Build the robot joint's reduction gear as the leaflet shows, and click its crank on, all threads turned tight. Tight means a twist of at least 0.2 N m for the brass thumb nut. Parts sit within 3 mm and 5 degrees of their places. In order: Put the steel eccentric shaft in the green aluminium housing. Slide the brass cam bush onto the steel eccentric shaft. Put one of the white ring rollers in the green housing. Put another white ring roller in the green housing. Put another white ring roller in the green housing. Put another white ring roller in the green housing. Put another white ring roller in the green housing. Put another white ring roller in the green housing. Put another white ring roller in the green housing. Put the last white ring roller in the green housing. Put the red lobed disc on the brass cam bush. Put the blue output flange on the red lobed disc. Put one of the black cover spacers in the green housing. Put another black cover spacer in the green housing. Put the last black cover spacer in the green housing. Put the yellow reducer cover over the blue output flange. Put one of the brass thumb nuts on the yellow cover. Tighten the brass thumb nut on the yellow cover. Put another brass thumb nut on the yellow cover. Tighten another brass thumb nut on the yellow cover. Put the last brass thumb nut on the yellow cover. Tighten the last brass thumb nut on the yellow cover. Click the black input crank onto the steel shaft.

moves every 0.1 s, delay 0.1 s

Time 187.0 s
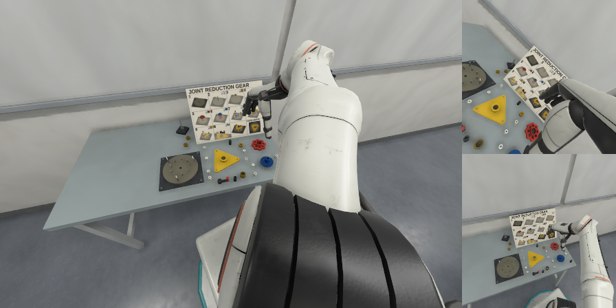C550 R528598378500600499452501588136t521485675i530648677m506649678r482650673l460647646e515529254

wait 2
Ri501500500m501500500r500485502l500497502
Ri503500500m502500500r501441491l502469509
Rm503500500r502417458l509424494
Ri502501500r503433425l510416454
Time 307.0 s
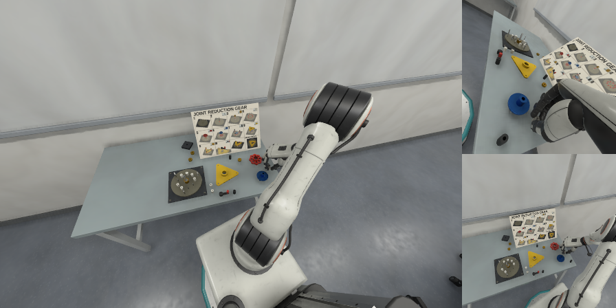C550 R559685383494600502409494540003t522556676i534579678m509581677r486558586l470557577e555544320

R455479506500491501500r499501496l500501497
R451481505500492501500
R451483504500493501500r499501497l500501497
R450484502500493501500
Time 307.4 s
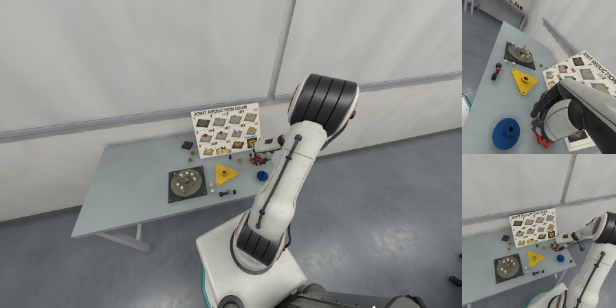C550 R537675386495600501404495527003t522556676i534579678m509581677r486559581l469559573e542538317

R450486501501493502500i498494498r500502498
R450487500501493502500
R450488499500493502500
R449489498500493502500
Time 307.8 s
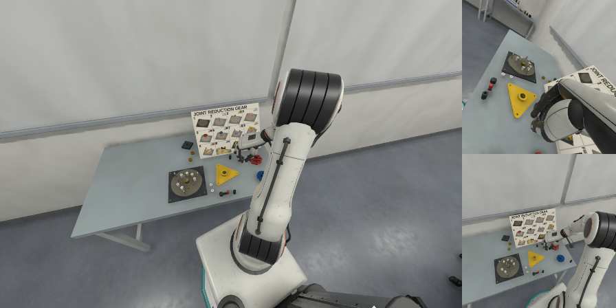C550 R518670386495600501402495518003t522555676i534579678m509581677r486560579l469559572e535535315

R450490496500494502500
R450491494500494501500
R450491494500494501500
R449492493500493502500
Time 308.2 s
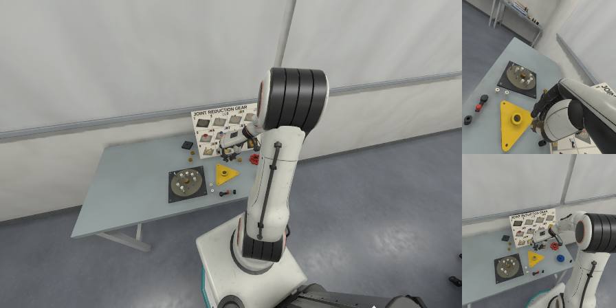C550 R496666384495600500400495508003t522555676i534579678m509581677r486560579l469559572e527533312

R449493492500493502500t500508498
R450495490500494502500
R450496489501494502500
R450497488500493502500
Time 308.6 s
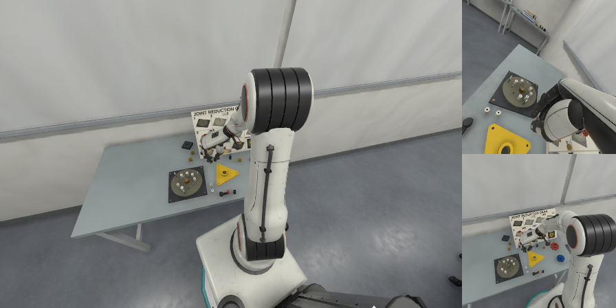C550 R472664380495600499400495497003t521555677i534579678m509580677r486560579l469559572e519532310

R450498487500493502500
R451501486500493502500
R451503484500493502500
R452507483500493502500
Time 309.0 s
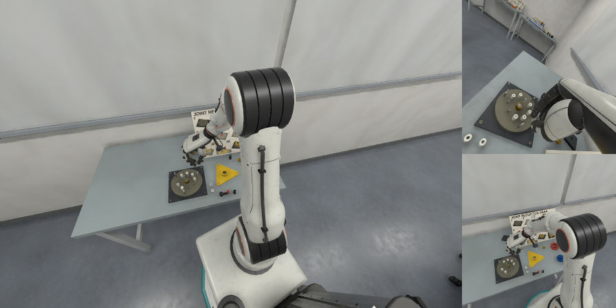C550 R450664374495600498401495486003t521555677i534579678m509580677r486560579l469559572e511533311

R454511482500493502500
R458517482500492502500
R463523482500492502500
R473528486500493502500
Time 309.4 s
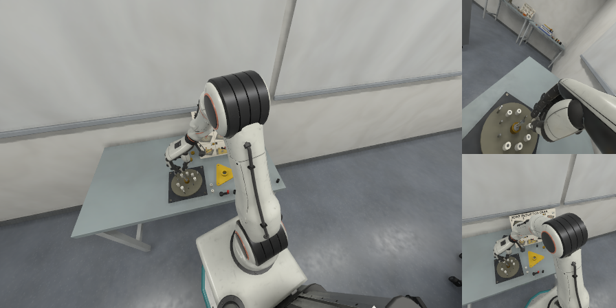C550 R432671366495600498404494474003t521555677i534579678m509580677r486560579l469559572e502537315

R484529492500494502500
R493523496
R499511499500499502500
hold
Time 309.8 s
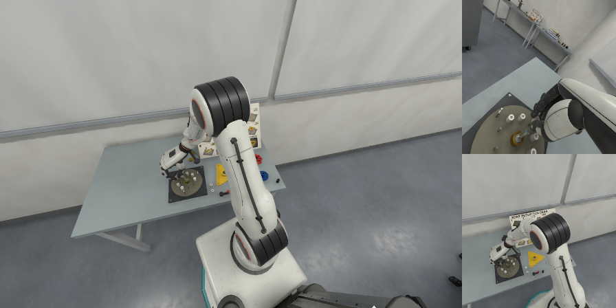C550 R427681363494600497405493469003t521555677i534579678m509580677r486560579l469559572e497542321

hold
hold
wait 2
R502499500
hold
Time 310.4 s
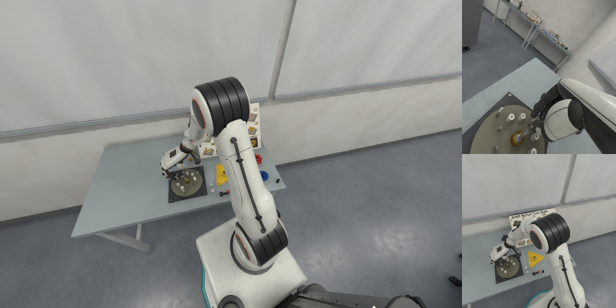C550 R427681363493600497405493469003t521555677i534579678m509580677r486560579l469559572e497542321

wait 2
R502500499
R502502498501500500500
R501505498
R501506499
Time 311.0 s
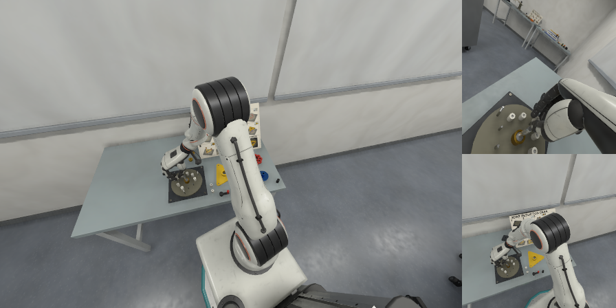C550 R428681363493600497405493469003t521555677i534579678m509580677r486560579l469559572e497542321

hold
hold
hold
hold
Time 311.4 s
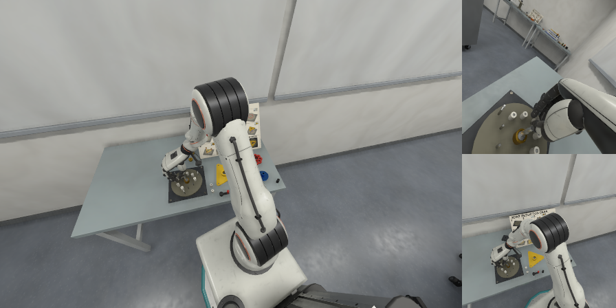C550 R428683363493600498405493469003t521555677i534579678m509580677r486560579l469559572e497543322

R501507499
R501513499
R501510500
hold
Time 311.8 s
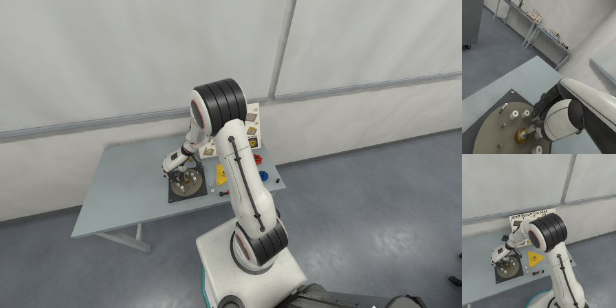C550 R428687363493600498405493468003t521555677i534579678m509580677r486560579l469559572e495544324

hold
hold
Rt500507498i499496499m500497499
Rt500502500i500499500m500499500
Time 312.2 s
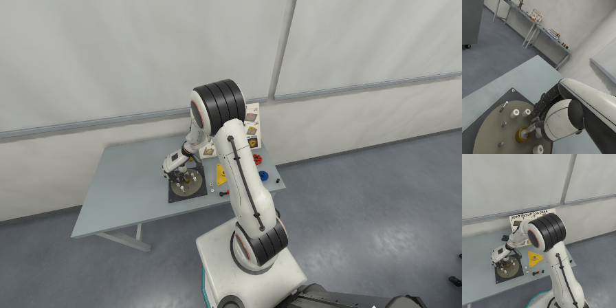C550 R428687363493600498405493468003t521555677i534579678m509580677r486560579l469559572e495544324

Rt500499500i500501500m500501500
Rt500499500m500501500
Rt500498500i500502500m500502500
Rt500498500i500502500m500503500
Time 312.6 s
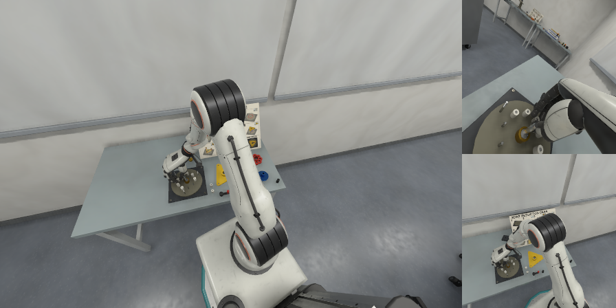C550 R428687363493600498405493468007t521553677i534580678m509582677r486560579l469559572e495544324

Rt500497500i500504500m500504500
Rm500501500
Ri500501500m500499500
Rm500498500
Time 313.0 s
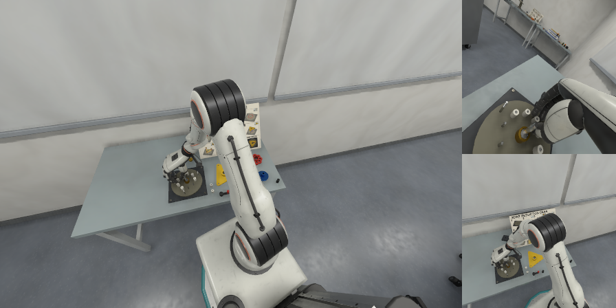C550 R428687363493600498405493468013t521550677i534584678m509585677r486560579l469559572e495544324

R501497499
R501488499r501500500l499500500
R502477500
R507467503t500498500i500501500r500499501l500499501
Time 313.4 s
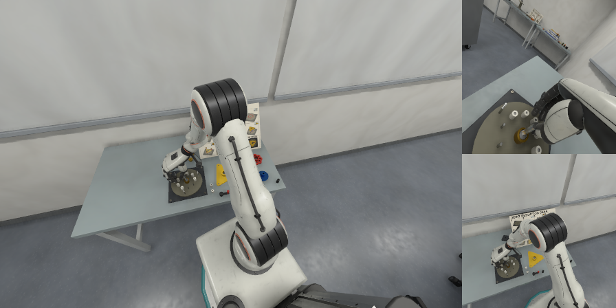C550 R428684363493600498405493469012t521550677i534584678m509583677r487560579l468559572e496543323

R515462506r499499505l501498505
R527466509m500501500r499498505
R538475510r500498510l501498507
R545487507499500499500l501499505
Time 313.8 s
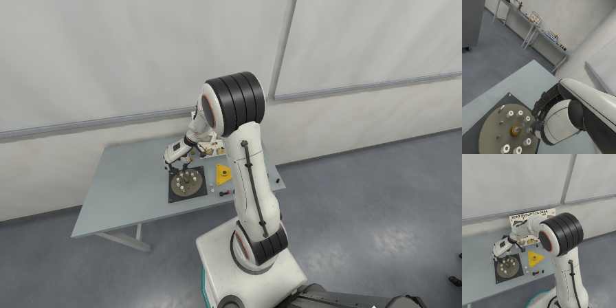C550 R436669367493600498405492469015t521548677i534585678m509584677r486558585l469557577e503537316

R549497503r500499506l501500504
R549506495r500500503l501500502
R547512488r500500502l500500502
R543516481l500500502
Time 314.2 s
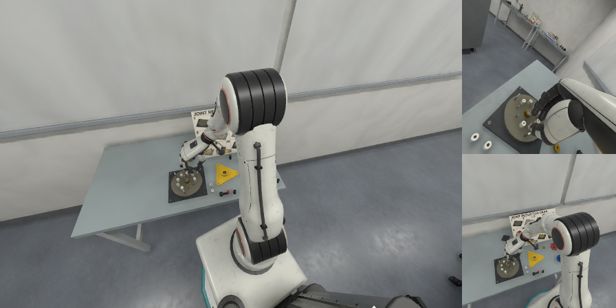C550 R456669367492600498405492469015t521548677i534585678m509584677r486557593l470556582e511534313

R539519477l500500502
R534520473
R529521471l501499501
R521520474
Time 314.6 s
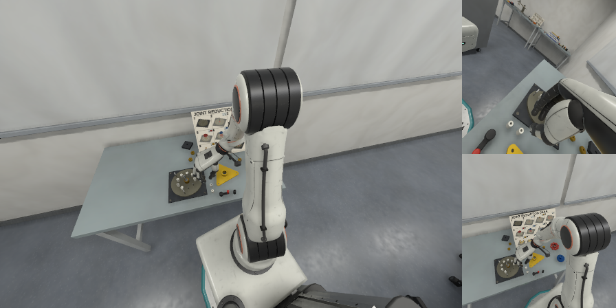C550 R471677357492600498405492469015t521548677i534585678m509584677r486557593l469556584e517533312

R514517479500500498500
R507510488
R503503495
hold
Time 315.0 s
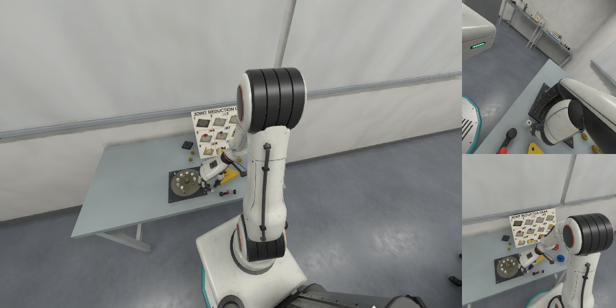C550 R477683350493600498405493469015t521548677i534585678m509584677r486557593l470555585e518533312

hold
R500507498500499499500t500498500i500502500m500503501
R500514497t500497500i500503500
R500516496m500503500
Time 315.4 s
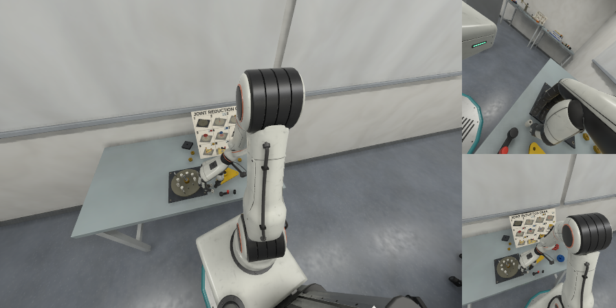C550 R477685349495600498405494468017t521547677i534586678m509586678r486557593l470555585e518533313

R500513497499500500500
R500511498
R500509499
R501505499
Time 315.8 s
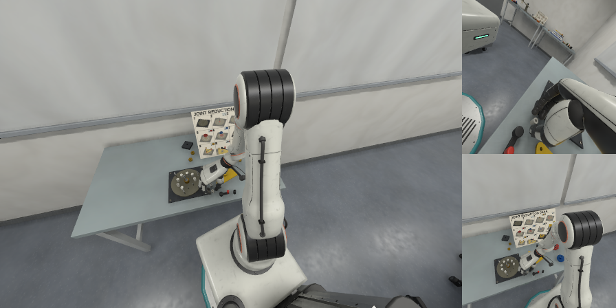C550 R477690348495600496405494468021t521546677i534588678m509588678r486557593l470555585e517536319

R501501500501500500500
hold
hold
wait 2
Rt501506500i500494500m500495500
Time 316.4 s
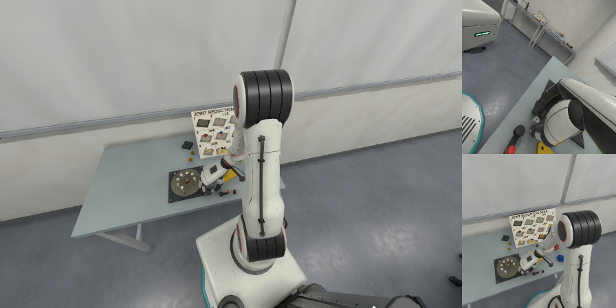C550 R477691348495600497405494468021t521546677i534588678m509588678r486557593l470555585e517537320

hold
Rt500506500i500494500m500495500
Rt500505500i500494500m500495500
Rt500505500i500494500m500495500
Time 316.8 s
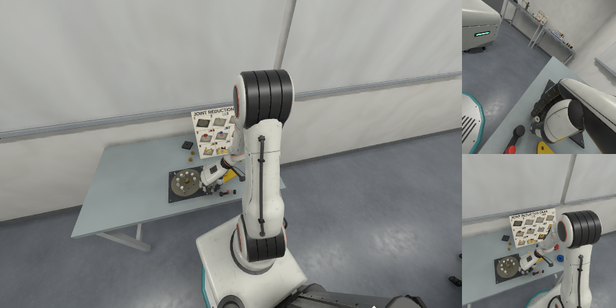C550 R477691348495600497405494468007t521553677i534580679m509582678r486557593l470555585e517537320

Rt500503500i500493500m500495500
Rt500504498i499497498m500499499
Rt501508497i498497498m500498498r500500498l500501498
Rt501512496i498497498m500497498r500500496l501500496
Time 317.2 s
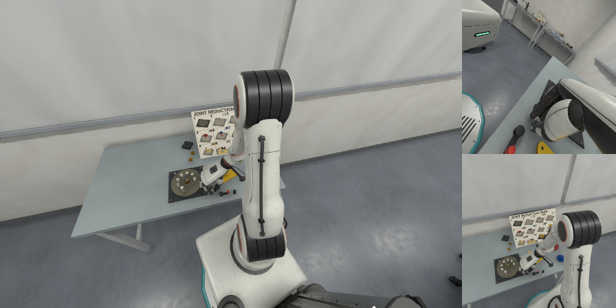C550 R477691348495600497405494468004t521553677i534577678m509580678r486557593l470555585e517537320

Ri499495498m500496498r500500496l501501496
R499494500500499500500r500500496l501501496
R497484500r499500496l501501496
R487478504500497500500r499500496
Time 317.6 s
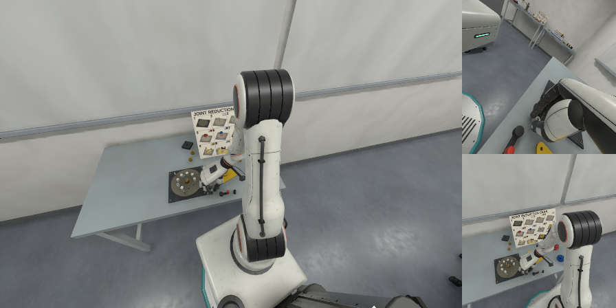C550 R476690348495600497406494468003t521555676i534577678m509580678r486557588l470557579e517536319

R472477509500494500500r500501496l500501497
R460481514499493501500r500501496l500501497
R455486515499493501500
R458493514499494501500r499501497l500501497
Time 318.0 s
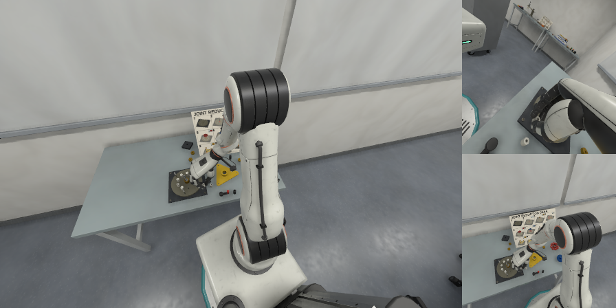C550 R463681353495600496409494460003t521555676i534577678m509580678r486557583l470558575e513534315

R464499512500494502500
R476502507500495502500
R490501503t502509497r500502499l500501499
hold
